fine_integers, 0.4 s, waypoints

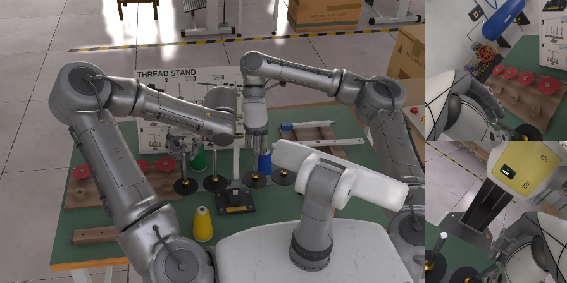R 557 -27 224, 0 0 -100, -99 14 0, 17, tips 16 34 134, 26 67 135, 7 67 135, -11 44 72. L 553 182 226, 0 1 -100, -44 -90 -1, 17, tips 16 -34 134, 26 -68 135, 7 -68 135, -11 -44 71. Base. Camera -358 210 1028, 76 -9 -64, -12 -99 -1
55746,-2689,22442,20569,-23705,-9,1695,1578,3365,13406,2551,6679,13532,670,6681,13475,-1064,4355,7160,55316,18199,22640,-30548,7067,-23,1724,1585,-3415,13414,2569,-6750,13506,662,-6769,13499,-1075,-4351,7133,0,0,0

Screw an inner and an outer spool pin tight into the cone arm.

55767,-2688,22255,20471,-23769,28,1788,1541,3314,13413,2536,6776,13523,670,6677,13478,-1065,4375,7148,55307,18304,22654,-30516,7263,59,1729,1543,-3389,13438,2616,-6675,13507,689,-6701,13492,-1079,-4380,7130,-11,-83,-3
